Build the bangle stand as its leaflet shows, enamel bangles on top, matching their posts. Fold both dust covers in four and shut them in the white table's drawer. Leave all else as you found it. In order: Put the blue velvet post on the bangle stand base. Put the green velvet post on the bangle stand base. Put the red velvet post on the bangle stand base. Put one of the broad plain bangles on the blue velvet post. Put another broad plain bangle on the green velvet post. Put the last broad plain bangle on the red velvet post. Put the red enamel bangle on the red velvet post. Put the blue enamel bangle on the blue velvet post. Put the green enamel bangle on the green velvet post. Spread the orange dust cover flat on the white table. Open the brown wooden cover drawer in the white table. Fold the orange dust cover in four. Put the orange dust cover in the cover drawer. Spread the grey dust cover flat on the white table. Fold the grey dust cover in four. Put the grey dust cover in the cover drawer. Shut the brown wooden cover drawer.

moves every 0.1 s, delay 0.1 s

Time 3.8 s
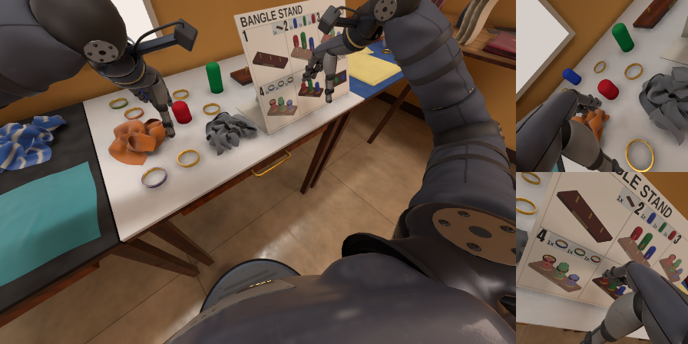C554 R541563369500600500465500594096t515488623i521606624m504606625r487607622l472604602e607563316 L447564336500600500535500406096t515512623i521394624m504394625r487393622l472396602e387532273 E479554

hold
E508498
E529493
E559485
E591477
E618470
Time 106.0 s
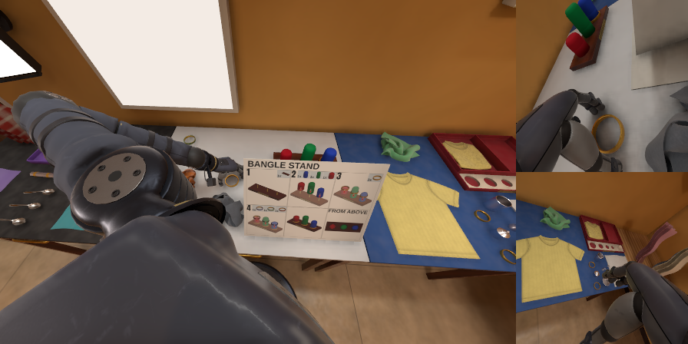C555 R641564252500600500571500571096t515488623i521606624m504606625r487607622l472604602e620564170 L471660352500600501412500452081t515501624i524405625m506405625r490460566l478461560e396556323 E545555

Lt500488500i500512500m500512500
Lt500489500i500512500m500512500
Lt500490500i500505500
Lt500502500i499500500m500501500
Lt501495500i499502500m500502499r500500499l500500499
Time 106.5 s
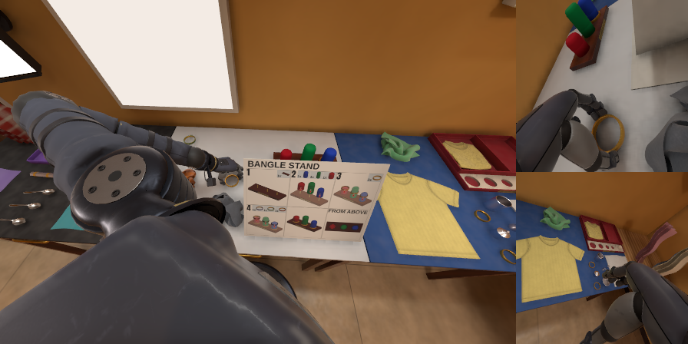C555 R641564252500600500571500571096t515488623i521606624m504606625r487607622l472604602e620564170 L471660352500600501412500452056t515490625i524418626m506418626r490460566l478461560e396556323 E545555

Lt501488499i499506500m500505499r500500497l501500497
Lt501481498i499509499m500508498
Lt501483498r500500497
Lt501482498i499510499m500510498r500500497l501500498
Ll501500498
Lr500500497l500500498
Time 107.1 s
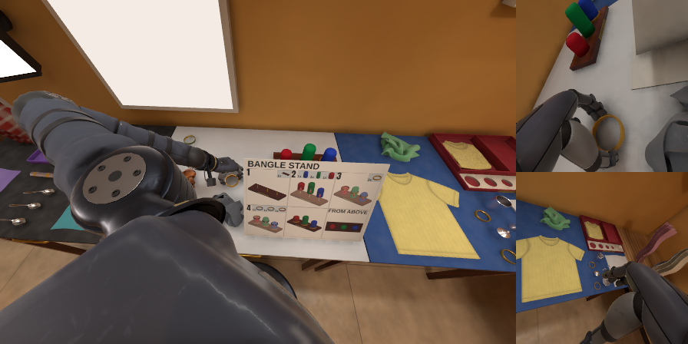C555 R641564252500600500571500571096t515488623i521606624m504606625r487607622l472604602e620564170 L471660352500600500412500452054t515489624i524419625m506419625r490460562l479461556e396556323 E545555

Lr500500497l500500498
hold
Lm500509499r500499497l500499498
hold
hold
L500491500i500510499r499499499l500499499
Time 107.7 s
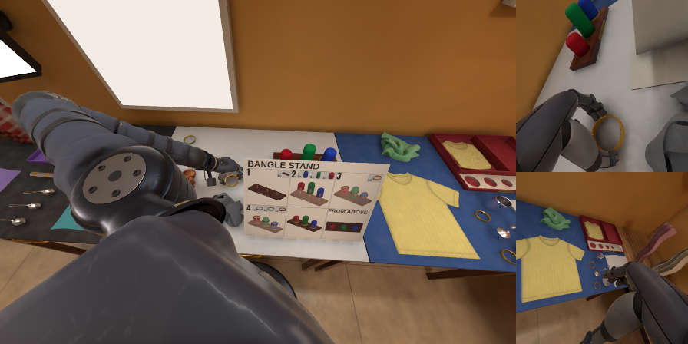C555 R641564252500600500571500571096t515488623i521606624m504606625r487607622l472604602e620564170 L471660352499600500412500452054t515489624i524419625m506420626r491459557l479460552e396556323 E545555

L500482501
L500475506
L502471513i499509499r500499499l500499499
L504475522499500500500
L507480530
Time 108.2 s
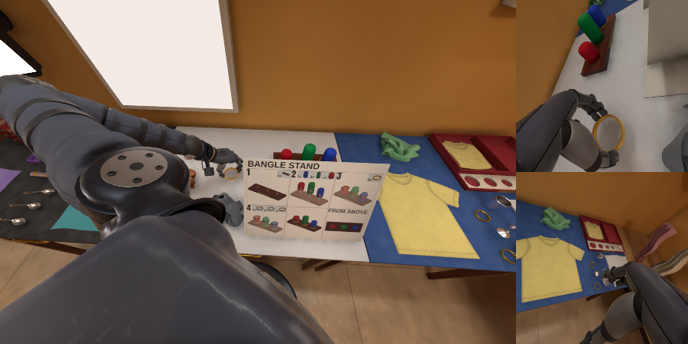C555 R641564252500600500571500571096t515488623i521606624m504606625r487607622l472604602e620564170 L471648358499600500412500452054t515489624i524420625m507420626r490458556l478458551e396546324 E545555

L512482531500498499500
L516482529500497499500
L521482525500497500500
L526484520500496500500
L530486517501496500500
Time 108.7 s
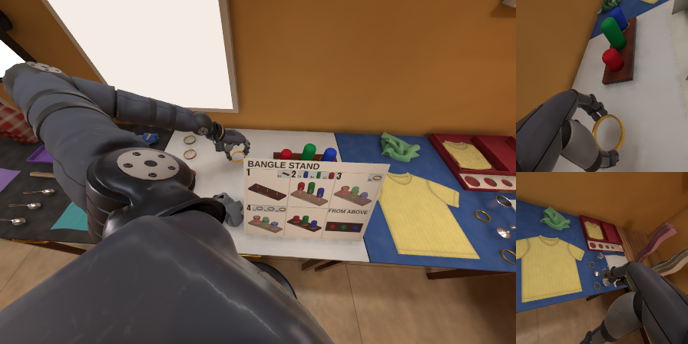C555 R641564252500600500571500571096t515488623i521606624m504606625r487607622l472604602e620564170 L483637374500600499415500447054t515489624i524420625m507420626r490458556l478458551e401547330 E545555

L532487515501496500500
L534488513500496500500
L534489511500497500500
L534489508501497500500
L535488506501496500500
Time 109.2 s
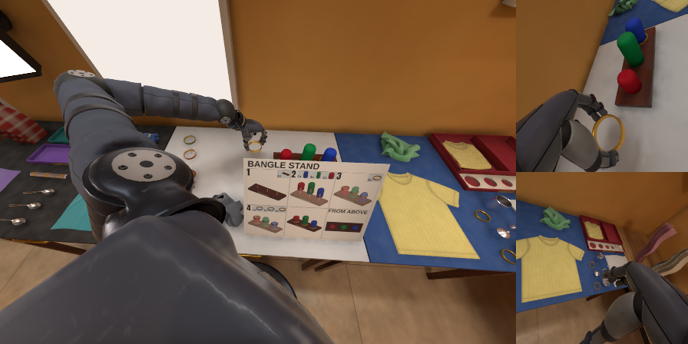C555 R641564252500600500571500571096t515488623i521606624m504606625r487607622l472604602e620563170 L500632379500600500418500442054t515489624i524420625m507420626r490458556l478458551e410554339 E545555

L535488504500496500500
L535488502500496500500
L536489500500496500500
L536489499501496500500
L536490498501497500500
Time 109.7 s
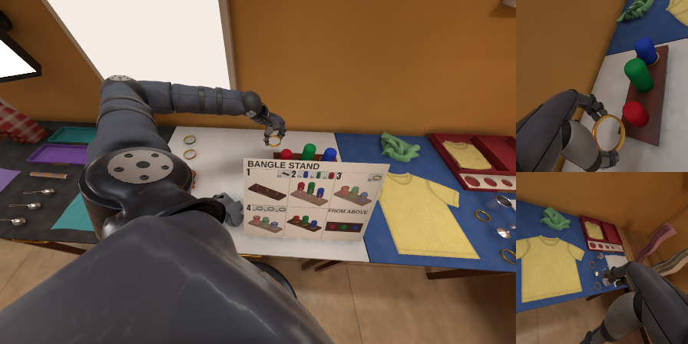C555 R641564252500600500571500571096t515488623i521606624m504606625r487607622l472604602e620563170 L520625380500600500423500436054t515489624i524420625m507420626r490458556l478458551e424561348 E545555

L536492497500497500500
L537494497500496500500
L537496497500496500500
L537499497500496500500
L536501496501497500500
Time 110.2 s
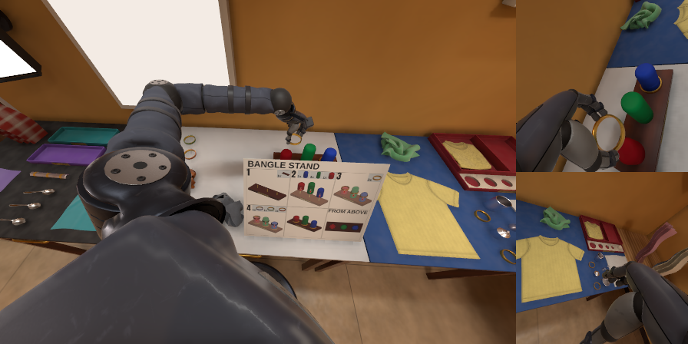C555 R641564252500600500571500571096t515488623i521606624m504606625r487607622l472604602e620564170 L541623379500600499428499430054t515489624i524420625m507420626r490458556l478458551e443567354 E545555

L533504496501497500500
L529505496500497499500
L522505497500498499500
L514504498501498500500
L506502499
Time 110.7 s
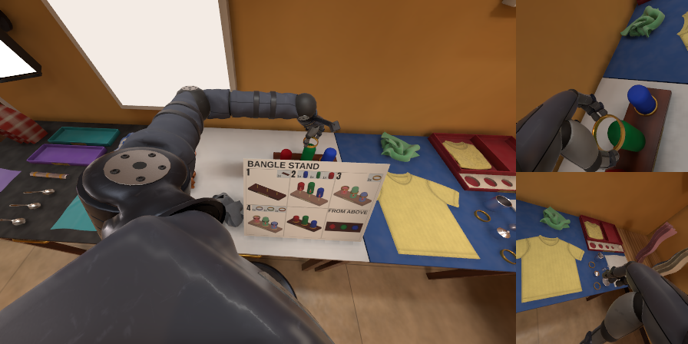C555 R641564252500600500571500571096t515488623i521606624m504606625r487607622l472604602e620563170 L555625377500600500432500427054t515489624i524420625m507420626r490458556l478458551e457571356 E545555

L501500499500500500500
hold
hold
L500500500
L500502500
L500504500
